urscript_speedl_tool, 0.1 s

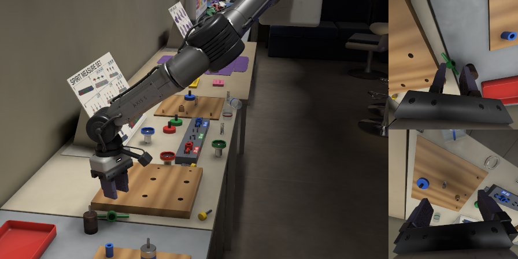R 69 514 2051, 0 100 0, 45 0 -89, 94. L -183 598 1117, 12 99 -1, -58 6 -81, 31. Base. Camera 701, 1 36 93, 100 -2 0

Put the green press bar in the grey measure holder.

speedl(in_tool([0.000, 0.000, 0.000, 0.00, 0.00, 0.00]), a=5) # right
rq_move(0) # right
speedl(in_tool([0.003, -0.010, 0.029, 0.63, 0.05, -1.25]), a=5) # left
rq_move(172) # left
set_base([0.000, 0.000, 0.00])
